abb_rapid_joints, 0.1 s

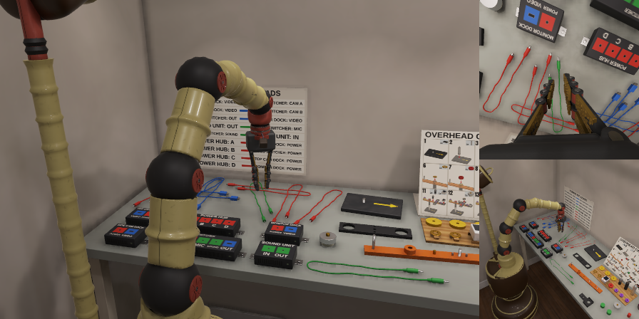R joints -3 15 15 83 0 67 -28, 636 28 953, 0 0 -100, -50 86 0, 21. Torso joints 35. Base. Camera -564 -446 1489, 86 40 -33, 41 -91 -4
MoveAbsJ [-2.6,14.6,14.9,83.4,-0.1,66.5,-27.6], vmax, fine, tool0;
g_MoveTo 21.3;
Set_torso [34.6];
Set_base [0.0,0.0,0.0];

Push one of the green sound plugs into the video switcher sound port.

MoveAbsJ [-2.6,14.5,14.7,83.1,-0.1,67.1,-27.7], vmax, fine, tool0;
Set_torso [22.7];
